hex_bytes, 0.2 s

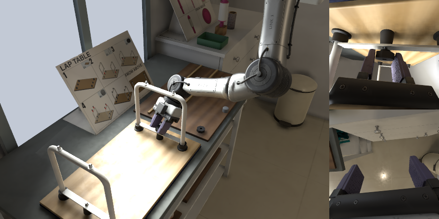R 569 540 1520, -38 91 19, 46 0 89, 94. L -18 686 807, -46 80 -38, 63 0 -77, 36. Base. Camera 760, 0 60 80, 100 -1 0

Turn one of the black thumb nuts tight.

8008008008008008000008407EB7EC800724804825800800800
